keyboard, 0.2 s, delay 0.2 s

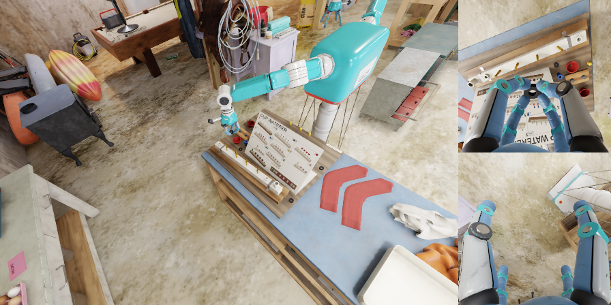R 654 592 1584, -1 100 0, -75 -1 -67, 126, tips 0 -73 123, 72 0 123, 0 72 123, -72 0 123. L -87 693 693, -1 100 2, -92 -1 40, 18, tips 0 13 124, 17 0 123, 0 -19 123, -15 0 123. Base. Camera 1849, -11 78 62, 99 14 0

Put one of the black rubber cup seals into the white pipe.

L> d1 f13 w2 x15
